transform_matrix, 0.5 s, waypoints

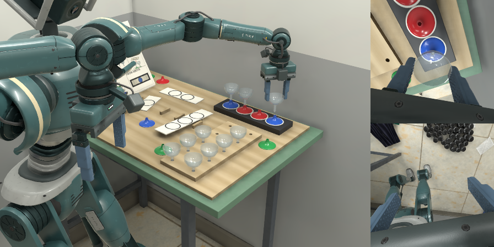R 319 -267 357, 0 0 -100, 0 -100 0, 110. L 491 584 134, 0 0 -100, 84 54 0, 55. Base. Camera 719 -872 807, -32 82 -48, 93 36 -1
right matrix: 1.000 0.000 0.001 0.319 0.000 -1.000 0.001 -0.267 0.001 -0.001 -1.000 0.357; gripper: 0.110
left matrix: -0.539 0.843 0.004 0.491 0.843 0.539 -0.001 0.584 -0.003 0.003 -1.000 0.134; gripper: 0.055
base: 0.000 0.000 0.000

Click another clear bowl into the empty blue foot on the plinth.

right matrix: 1.000 0.000 0.001 0.319 0.000 -1.000 0.001 -0.268 0.001 -0.001 -1.000 0.356
left matrix: -0.539 0.842 0.006 0.494 0.842 0.539 -0.005 0.583 -0.008 0.002 -1.000 0.120; gripper: 0.044
